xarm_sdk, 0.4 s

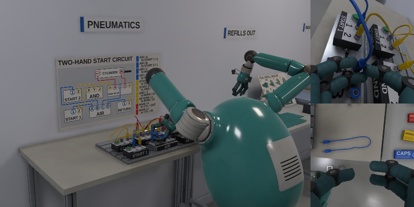R 350 -407 1093, 28 2 -96, 13 -99 2, 22, tips 0 -20 130, 12 19 131, -12 18 130. L 443 136 921, 24 79 -56, 93 -2 36, 0, tips 0 10 130, 12 -15 132, -12 1 128. Base. Camera -800 1150 1489, 75 -62 -24, -63 -77 2
right.set_servo_cartesian([349.6, -406.5, 1092.5, 179.1, -16.4, 7.7])
right.set_gripper_position(145)
right.move_thumb(0.0, -20.0, 129.8)
right.move_index(11.5, 18.8, 130.6)
right.move_middle(-11.5, 18.5, 130.5)
left.set_servo_cartesian([443.4, 136.4, 921.0, 147.1, -47.9, 114.3])
left.set_gripper_position(1)
left.move_thumb(0.0, 9.9, 129.9)
left.move_index(11.5, -15.4, 132.3)
left.move_middle(-11.5, 0.6, 128.4)
base.move(0.0, 0.0, 0.0)

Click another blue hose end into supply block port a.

right.set_servo_cartesian([356.4, -387.3, 1075.3, 177.2, -14.9, 32.0])
right.move_thumb(0.0, -19.9, 129.8)
right.move_index(11.5, 18.8, 130.7)
right.move_middle(-11.5, 18.2, 130.3)
left.set_servo_cartesian([430.6, 94.2, 951.0, 147.4, -47.4, 113.6])
left.set_gripper_position(150)
left.move_thumb(0.0, 20.0, 129.9)
left.move_index(11.5, -20.8, 131.1)
left.move_middle(-11.5, -17.3, 130.3)
base.move(0.1, 0.1, 0.0)
